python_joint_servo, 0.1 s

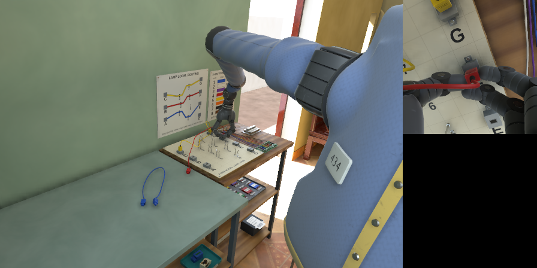R joints 107 70 116 59 54 20 -62, 119 -1169 38, 6 -7 -100, -96 -27 -4, 1, tips 0 -14 158, 15 20 161, -15 -1 158. Torso joints 743. Base. Camera 399 287 684, -10 -91 -40, -100 9 5
arm.servo_j([1.871, 1.223, 2.024, 1.032, 0.945, 0.347, -1.080])
arm.gripper.move(0.001)
arm.move_thumb(0.000, -0.014, 0.158)
arm.move_index(0.015, 0.020, 0.161)
arm.move_middle(-0.015, -0.001, 0.158)
torso.move(0.743)
base.move(0.000, 0.000, 0.000)

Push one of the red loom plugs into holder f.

arm.servo_j([1.863, 1.229, 2.042, 1.026, 0.936, 0.351, -1.084])
arm.gripper.move(0.000)
arm.move_thumb(0.000, -0.006, 0.153)
arm.move_index(0.015, 0.011, 0.156)
arm.move_middle(-0.015, -0.004, 0.156)
